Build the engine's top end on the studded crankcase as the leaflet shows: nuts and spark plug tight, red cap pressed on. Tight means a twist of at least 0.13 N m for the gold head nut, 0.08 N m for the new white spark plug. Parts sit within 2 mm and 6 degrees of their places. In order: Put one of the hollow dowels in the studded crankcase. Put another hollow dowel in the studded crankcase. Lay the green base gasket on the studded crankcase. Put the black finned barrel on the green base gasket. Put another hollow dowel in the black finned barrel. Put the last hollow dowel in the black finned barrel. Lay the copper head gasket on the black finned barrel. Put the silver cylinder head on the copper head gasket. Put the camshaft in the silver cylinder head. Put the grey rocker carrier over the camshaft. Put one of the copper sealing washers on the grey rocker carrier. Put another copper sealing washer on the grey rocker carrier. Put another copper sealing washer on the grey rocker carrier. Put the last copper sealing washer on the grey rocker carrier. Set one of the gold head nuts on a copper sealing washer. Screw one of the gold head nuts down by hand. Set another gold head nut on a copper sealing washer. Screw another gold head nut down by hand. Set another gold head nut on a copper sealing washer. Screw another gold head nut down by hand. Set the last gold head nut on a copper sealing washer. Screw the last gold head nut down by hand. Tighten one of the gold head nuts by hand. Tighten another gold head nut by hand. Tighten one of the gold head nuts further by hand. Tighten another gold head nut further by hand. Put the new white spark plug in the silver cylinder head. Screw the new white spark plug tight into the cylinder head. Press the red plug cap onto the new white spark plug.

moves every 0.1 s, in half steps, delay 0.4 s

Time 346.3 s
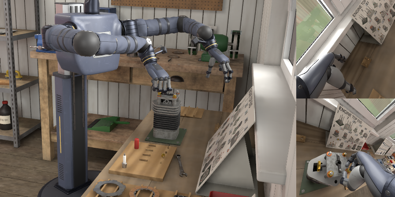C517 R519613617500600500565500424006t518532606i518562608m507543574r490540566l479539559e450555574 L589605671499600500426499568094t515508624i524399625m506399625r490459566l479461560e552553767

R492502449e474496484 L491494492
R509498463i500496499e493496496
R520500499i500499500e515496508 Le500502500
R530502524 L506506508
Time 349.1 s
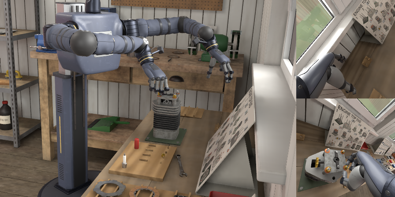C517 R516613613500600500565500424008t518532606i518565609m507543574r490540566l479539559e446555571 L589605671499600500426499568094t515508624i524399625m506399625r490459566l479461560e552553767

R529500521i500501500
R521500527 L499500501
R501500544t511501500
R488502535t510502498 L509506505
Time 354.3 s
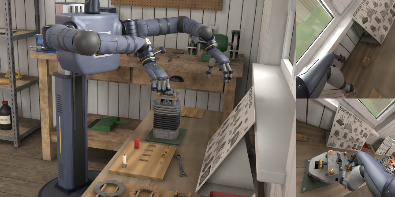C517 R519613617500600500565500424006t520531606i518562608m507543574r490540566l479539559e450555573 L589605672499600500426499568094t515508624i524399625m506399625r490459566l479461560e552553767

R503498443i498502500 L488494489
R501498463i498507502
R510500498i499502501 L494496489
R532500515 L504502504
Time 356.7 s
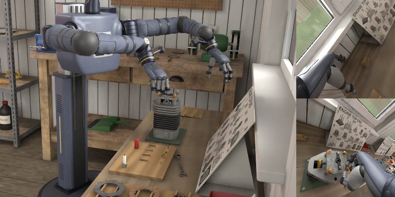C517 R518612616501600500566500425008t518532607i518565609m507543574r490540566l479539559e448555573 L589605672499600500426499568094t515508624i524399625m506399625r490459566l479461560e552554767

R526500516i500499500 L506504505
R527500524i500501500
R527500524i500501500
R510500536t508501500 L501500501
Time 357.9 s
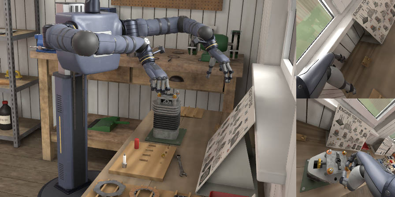C517 R518612616502600501566499425007t519532606i519565608m507543574r490540566l479539559e449555573 L589605672499600500426499567094t515508624i524399625m506399625r490459566l479461560e552553767

R523498516i500499500 L503502503
R528500525 L505504507
R529500521t504500501
R512500522t507500501 L502500504
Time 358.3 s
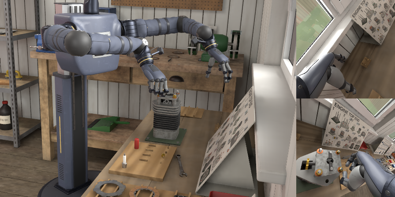C517 R518612608501600500565500424007t517531606i518563607m507543574r490540566l479539559e445555571 L588604670500600500427499568094t515508624i524399625m506399625r490459566l479461560e552554766

R497502524t511500500
R494504519t512500500
R493502505t511500500
R491500495t502500500
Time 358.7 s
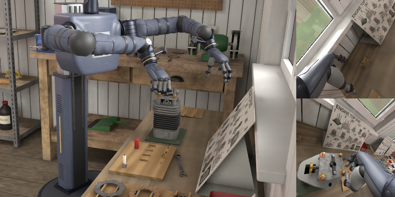C517 R520612611500600500565500424006t507532606i518563608m507543574r490540566l479539559e448555573 L587604670500600500427500568094t515508624i524399625m506399625r490459566l479461560e552554766

R491498492t499500500 L495496493
Rt497500500
Rt498500500 L501502499
R501500501
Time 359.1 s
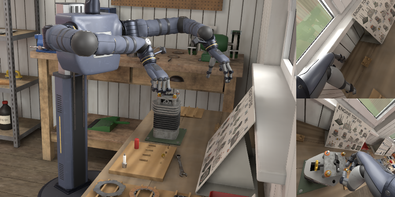C517 R519613614500600500565500424007t521531606i518563608m507543574r490540566l479539559e448555573 L589605672499600500426499568094t515508624i524399625m506399625r490459566l479461560e552554767

L499500501
R499492499t500497500i500503500
R500476500
R502464486500494500500e484474494
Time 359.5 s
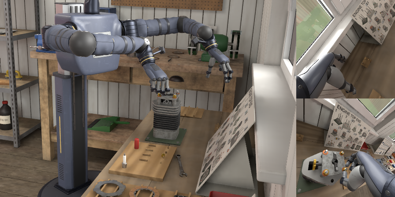C517 R519613613500600500565500424007t518531606i518563608m507543574r490540566l479539559e448555572 L589605671499600500426499568094t515508624i524399625m506399625r490459566l479461560e552554766

R503460457500484500500
R505474432500478500500
R506502416500474500500
R506532416500472500500
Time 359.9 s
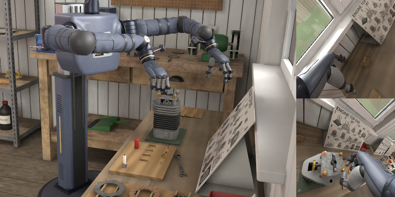C517 R519608612500600500566500425011t518529606i518565608m507543574r490540566l479539559e446552572 L588605671499600500426499568094t515508624i524399625m506399625r490459566l479461560e552554766

R506556427500476500500
R508570434500478500500e460536485
R507574436501478499500e467532489
R504576436500478497500e471530493
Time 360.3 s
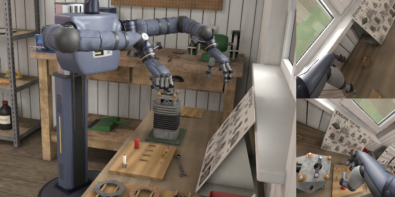C517 R520608595500600500579500439011t518529606i518566608m507543574r490540566l479539559e432554565 L588605671499600500426499568094t515508624i524399625m506399625r490459566l479461560e552554766

R504576436499478499500e477536496
R505576437500480500500e486532498
R505576437501480499500
R505572440500480497500
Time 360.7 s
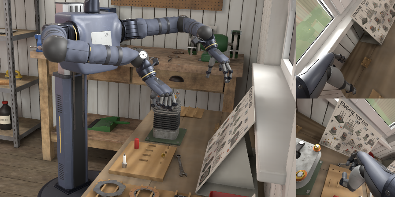C517 R522624580500600500589500454011t518529606i518566608m507543574r490540566l479539559e425561563 L588605671499600500426499568094t515508624i524399625m506399625r490459566l479461560e552553766

R504568445499482499500
R504558460500486500500
R502544480
R503526494499498499500
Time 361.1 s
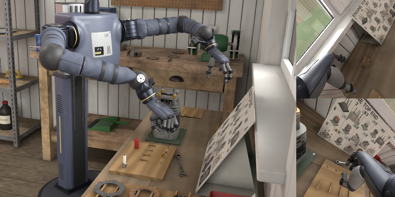C517 R523640566500600500595500469011t518529606i518566608m507543574r490540566l479539559e423568563 L588605671499600500426499568094t515508624i524399625m506399625r490459566l479461560e552553766

R500510500
hold
hold
R500500500
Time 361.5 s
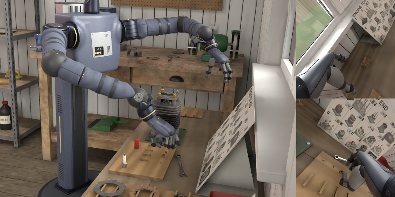C517 R523651561500600500597500475011t518529606i518566608m507543574r490540566l479539559e425573564 L588605671499600500426499568094t515508624i524399625m506399625r490459566l479461560e552553766

R500506500
R497514500500502500500
R497522500
R497524500501502501500
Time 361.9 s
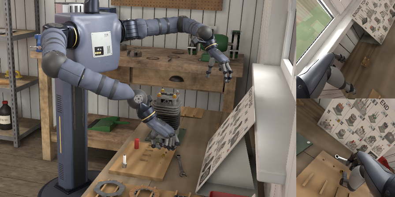C517 R523651561500600500597500475011t518529606i518566608m507543574r490540566l479539559e425573564 L588605671499600500426499568094t515508624i524399625m506399625r490459566l479461560e552553766

R499522499
R499518499500502500500
R500512500e506502503
Re504496501
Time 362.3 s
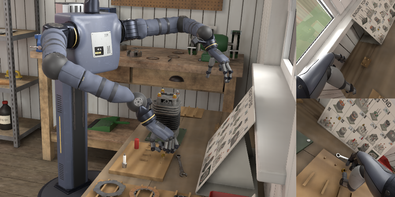C517 R523655561500600500597500474011t518529606i518566608m507543574r490540566l479539559e425576565 L588605671499600500426499568094t515508624i524399625m506399625r490459566l479461560e552553766

R500500500
hold
hold
R500500500t499505500i500495500
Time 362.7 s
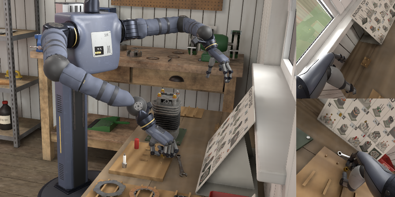C517 R523658560500600500596500473011t518529606i518566608m507543574r490540566l479539559e426576565 L588605671499600500426499568094t515508624i524399625m506399625r490459566l479461560e552553766

hold
Rt500504500
Ri500495500
Rt500501500
Rt500499500i500499500
